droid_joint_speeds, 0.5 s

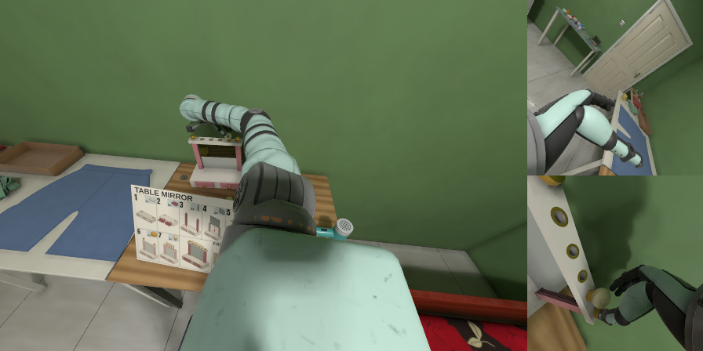R joints 25 80 -24 59 75 -116 88, 296 -757 281, -60 -7 -80, 15 -99 -3, 35, tips 13 16 105, 18 63 105, 4 63 105. L joints -1 23 -17 141 27 -56 131, 407 108 363, 48 -88 1, -84 -46 29, 81, tips 13 10 103, 18 -89 104, 3 -89 105. Torso joints 329. Base. Head -80 45. Camera 30 -83 722, 9 -70 -71, -98 -17 5

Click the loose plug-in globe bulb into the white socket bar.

[0.01, 0.01, 0.01, -0.01, 0.01, -0.01, -0.02, 0.80, 0.000, 0.014, 0.000, 0.000, -0.015, 0.000, 0.000, -0.017, 0.000, 0.00, 0.00, 0.00, 0.00, 0.00, 0.00, 0.00, 0.00, 0.000, 0.000, 0.000, 0.000, 0.000, 0.000, 0.000, 0.000, 0.000, 0.000, 0.000, 0.000, 0.000, 0.00, 0.00]
